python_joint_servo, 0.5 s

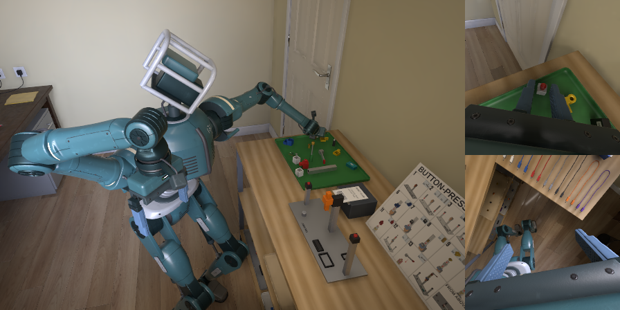R joints 2 132 25 98 -43 105 -156, 328 -351 437, 0 0 -100, 0 -100 0, 110. L joints 91 92 -129 72 -141 56 113, 253 820 28, -9 78 -61, 99 12 0, 27. Torso joints 347. Base. Camera 748 -670 916, -49 67 -56, 82 57 -4
right.servo_j([0.036, 2.300, 0.443, 1.718, -0.747, 1.824, -2.724])
right.gripper.move(0.110)
left.servo_j([1.581, 1.601, -2.252, 1.259, -2.463, 0.983, 1.967])
left.gripper.move(0.027)
torso.move(0.347)
base.move(0.000, 0.000, 0.000)

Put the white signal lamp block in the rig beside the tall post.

left.servo_j([1.582, 1.604, -2.248, 1.264, -2.465, 0.988, 1.964])
left.gripper.move(0.000)
